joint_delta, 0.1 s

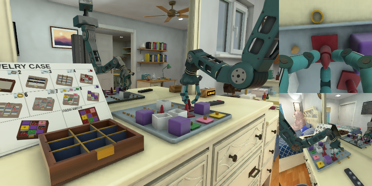R joints 14 15 100 -12 -78 -163, 502 -129 58, 0 0 -100, -84 54 0, 24, tips 0 -19 153, 18 10 152, -18 10 153. Torso joints 845. Base. Camera -12 586 238, 79 -59 -15, -60 -80 -2

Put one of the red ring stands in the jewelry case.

R500497495500510502491t500505500i497498500m504497500 B500500500
